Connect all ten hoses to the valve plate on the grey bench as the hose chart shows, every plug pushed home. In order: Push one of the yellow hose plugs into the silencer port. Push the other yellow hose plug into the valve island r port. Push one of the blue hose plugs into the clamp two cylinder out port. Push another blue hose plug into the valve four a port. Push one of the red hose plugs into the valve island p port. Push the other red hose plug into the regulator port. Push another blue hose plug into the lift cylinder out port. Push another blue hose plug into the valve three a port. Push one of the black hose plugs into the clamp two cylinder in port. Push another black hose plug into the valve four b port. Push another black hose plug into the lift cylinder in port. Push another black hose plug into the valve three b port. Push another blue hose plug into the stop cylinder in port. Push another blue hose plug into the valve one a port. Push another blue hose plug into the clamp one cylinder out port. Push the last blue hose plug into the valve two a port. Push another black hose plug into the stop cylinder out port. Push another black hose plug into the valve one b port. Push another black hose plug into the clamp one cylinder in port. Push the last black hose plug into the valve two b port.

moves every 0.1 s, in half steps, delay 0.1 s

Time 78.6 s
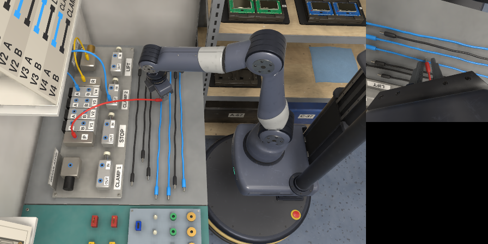C561 R491758418512599508551501414023e560668396

R484516498
R482520496
R487518494
R491514495
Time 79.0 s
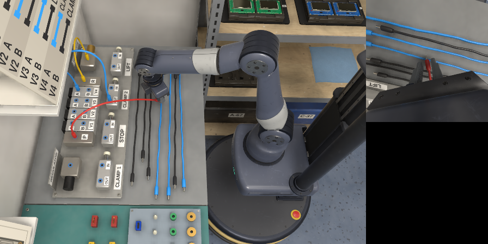C561 R488762418513599508552500415023e556670396

R497508496
R498502498
R500500500
hold
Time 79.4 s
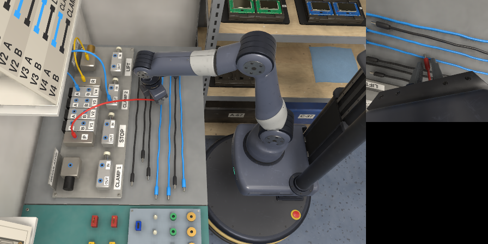C561 R486764417513599508552500415023e554671396

R502498500500500500477
hold
hold
hold
hold
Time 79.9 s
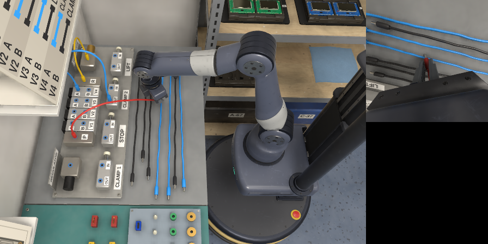C561 R486764417513599508552500415012e554671396

hold
R497482496498504504500
R489464489495508509500
R472452470492514515500
R450450447489518521500
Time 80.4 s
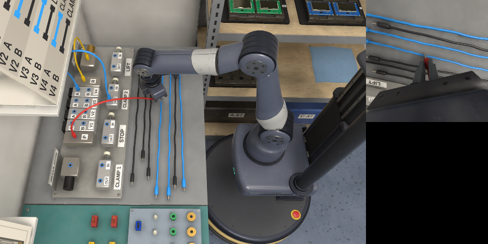C561 R485760416510599506550500413011e556670396

R436458433487516521500
R431470426489516521500
R429480424491516523500
R427480424491516525500
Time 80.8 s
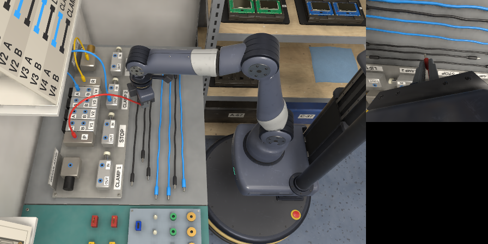C561 R472751402496600498538500407011e556670393

R427484424491514525500
R427486422491514525500
R429486424491516525500
R429488424493516525500
